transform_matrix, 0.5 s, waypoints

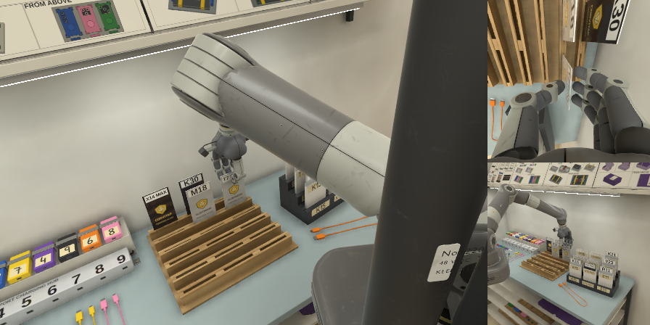R 640 326 172, 16 9 -98, 87 47 18, 13, tips 0 -20 176, 30 17 178, 0 17 178, -30 17 178. Camera -204 263 735, 85 2 -53, -5 -99 -11
matrix: -0.473 0.866 0.162 0.640 0.881 0.465 0.088 0.326 0.000 0.184 -0.983 0.172; gripper: 0.013; thumb: 0.000 -0.020 0.176; index: 0.030 0.017 0.178; middle: 0.000 0.017 0.178; ring: -0.030 0.017 0.178

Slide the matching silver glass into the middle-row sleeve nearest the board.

matrix: -0.471 0.867 0.164 0.640 0.882 0.463 0.088 0.326 0.000 0.186 -0.982 0.168; gripper: 0.002; thumb: 0.000 -0.014 0.176; index: 0.030 0.011 0.178; middle: 0.000 0.011 0.178; ring: -0.030 0.012 0.178
